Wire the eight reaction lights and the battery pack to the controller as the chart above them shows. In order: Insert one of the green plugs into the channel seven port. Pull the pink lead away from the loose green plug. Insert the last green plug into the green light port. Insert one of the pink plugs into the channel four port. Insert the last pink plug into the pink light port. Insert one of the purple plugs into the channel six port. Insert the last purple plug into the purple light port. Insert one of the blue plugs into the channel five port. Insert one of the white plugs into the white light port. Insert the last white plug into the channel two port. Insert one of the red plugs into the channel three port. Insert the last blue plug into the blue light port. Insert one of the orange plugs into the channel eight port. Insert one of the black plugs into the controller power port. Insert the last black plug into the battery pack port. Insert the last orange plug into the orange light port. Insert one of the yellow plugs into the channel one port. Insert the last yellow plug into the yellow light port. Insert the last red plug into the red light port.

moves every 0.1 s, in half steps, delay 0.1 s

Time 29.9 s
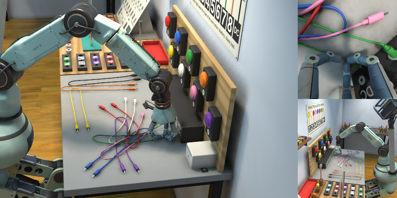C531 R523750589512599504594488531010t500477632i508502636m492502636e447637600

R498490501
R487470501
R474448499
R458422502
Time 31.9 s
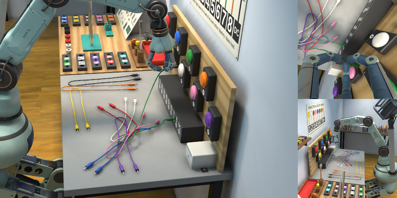C531 R525693621518598503596482520010t500477634i508501636m492501636e429619613

R538504509
R519500503
hold
hold
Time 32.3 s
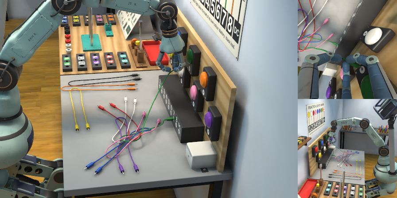C531 R531694623518598504596481520010t500477634i508501636m492501636e433623613

hold
R500500500502500499500
hold
hold
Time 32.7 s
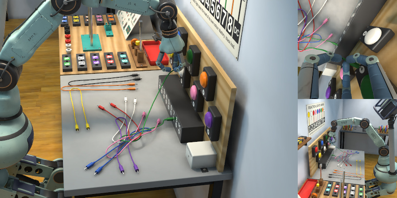C531 R531694623519598504596481520010t500477634i508501636m492501636e433622613

hold
hold
hold
hold
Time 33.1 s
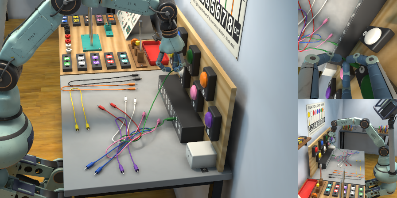C531 R531694623519598504596481520010t500477634i508501636m492501636e433622613

hold
R504502494
R506504489
R509506490
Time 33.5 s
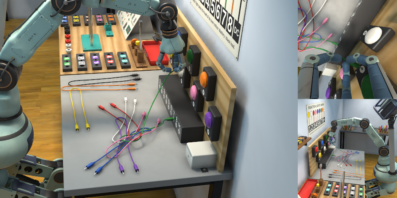C531 R531694621519598504596481520010t500477634i508501636m492501636e433623613

R513506495
R514508497
R511508496
R507500497
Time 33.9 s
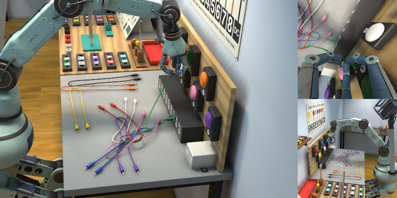C531 R534696620519598504596481520010t500477634i508501636m492501636e436625612

R504494500
R503492503
R504488505499500498500
R506486504502500493500
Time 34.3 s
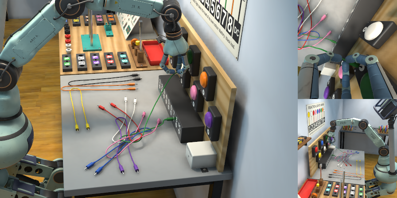C531 R535694621519598504596480520010t500477634i508499635m492499635e436626613

R508486503503500486500
R512490504505500479500
R519494503506500472500
R521496505507500467500
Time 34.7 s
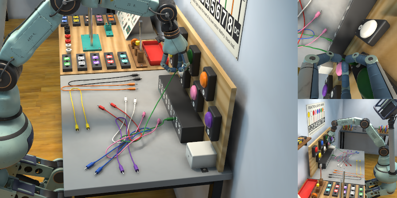C531 R537692621532594507592467519012t500476634i508496635m492497635e431621612

R526494505507500467500
R528494506505500479500
R527496504
R526496505
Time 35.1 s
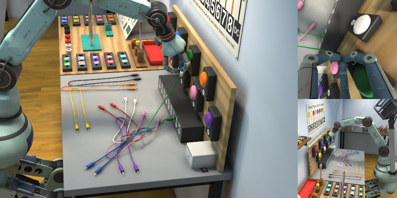C531 R539692622545589510587454518017t500474634i509491633m492491633e427618612

hold
hold
hold
hold
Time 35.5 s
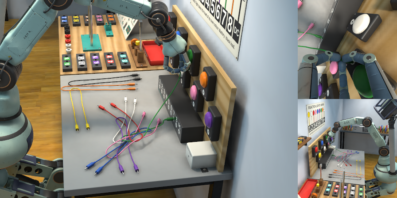C531 R540692622545589510587454518019t500473634i509490632m492490632e428618612

hold
hold
R504498500
R490500497
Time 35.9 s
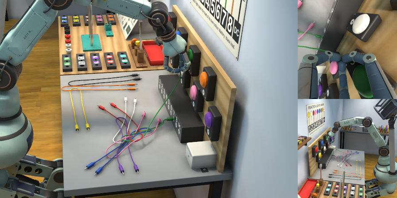C531 R539692622545589510587453518017t500474634i508491633m492492633e427617612

R486500497
R486500497499500498500
R490498497
hold
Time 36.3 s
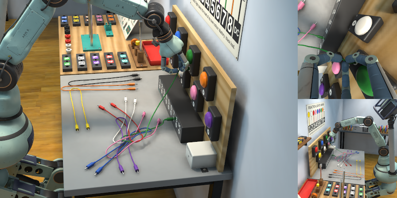C531 R537692622546588510586453518010t500477633i508499636m492500636e424615612

hold
hold
hold
hold
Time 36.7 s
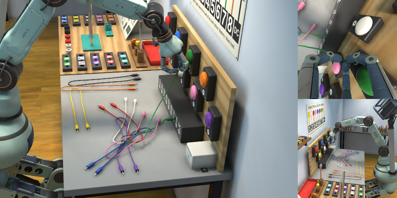C531 R537692621546588510586453518010t500477633i508500636m492500636e424615612

hold
hold
hold
hold
